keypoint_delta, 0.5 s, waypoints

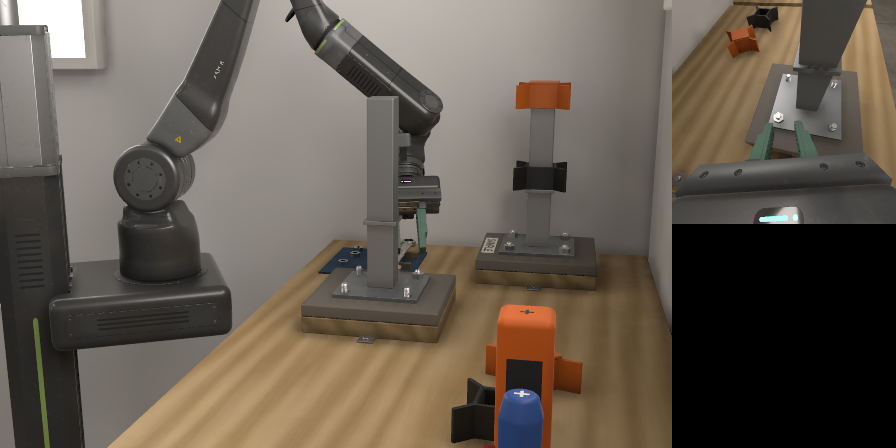R 113 344 1337, 1 70 -72, -100 0 -1, 29. Camera 438, 0 23 97, 100 1 0

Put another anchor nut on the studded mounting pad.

R380498628582500553597501502
